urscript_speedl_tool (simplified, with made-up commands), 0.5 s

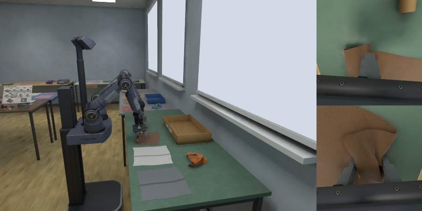R -152 668 1501, 2 99 16, -98 5 -18, 51. L -166 651 1677, -1 100 -1, 99 1 11, 0. Base. Camera 688, 0 25 97, 100 0 0

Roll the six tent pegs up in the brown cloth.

right: speedl(in_tool([0.000, 0.000, 0.000, 0.00, 0.00, 0.00]), a=5)
right: rq_move(147)
left: speedl(in_tool([-0.043, -0.009, -0.053, -0.03, -0.16, -0.09]), a=5)
left: rq_move(161)
set_base([0.000, 0.000, 0.000])
